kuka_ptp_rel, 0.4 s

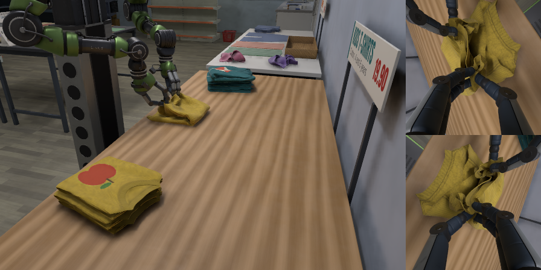R joints -43 -36 117 2 -80 1, 249 -54 79, 47 46 -75, 58 48 66, 0, tips 0 -7 146, 12 5 147, -12 5 147. L joints -41 -36 117 2 -80 -1, 251 58 79, 47 -46 -75, -58 49 -65, 0, tips 0 8 146, 12 -5 147, -12 -5 147. Torso joints 768. Base. Camera 735 -1097 504, -26 85 -45, 95 30 0

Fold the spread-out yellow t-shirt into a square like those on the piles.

R: PTP_REL {A1 -7.69, A2 2.07, A3 -4.43, A4 -1.97, A5 -3.34, A6 4.34}
L: PTP_REL {A1 -7.40, A2 1.92, A3 -4.22, A4 -1.94, A5 -3.38, A6 4.02}
